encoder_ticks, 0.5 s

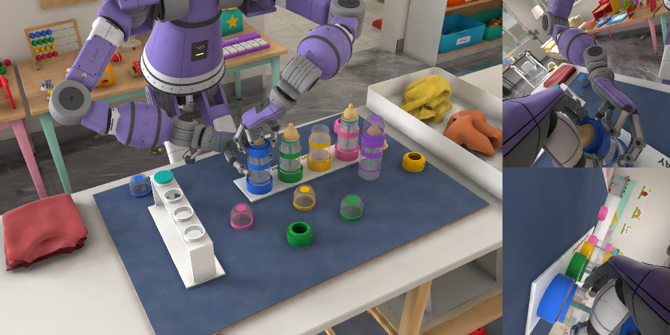R joints 72 51 -97 118 -59 -29 30, 454 -31 73, 95 17 -28, -18 98 0, 50, tips 14 14 124, 24 79 125, 6 79 125, -10 42 57. L joints 108 25 -91 86 114 -64 -61, 463 -30 145, 0 1 -100, 41 91 1, 49, tips 16 -15 124, 24 -80 126, 6 -79 126, -10 -43 56. Torso joints 420. Base. Camera 1401 -518 841, -73 36 -58, 47 88 -4
2864,2630,941,3388,1379,1713,2387,50,14,14,124,24,79,125,6,79,125,-10,42,57,3274,2328,1008,3027,3340,1322,1352,49,16,-15,124,24,-80,126,6,-79,126,-10,-43,56,420,0,0,2048

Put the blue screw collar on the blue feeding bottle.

2864,2630,943,3389,1376,1715,2391,35,19,58,110,22,57,120,6,57,118,-10,43,57,3295,2084,979,2700,3394,905,705,34,18,-53,113,22,-58,122,6,-59,120,-10,-43,56,420,0,0,2048
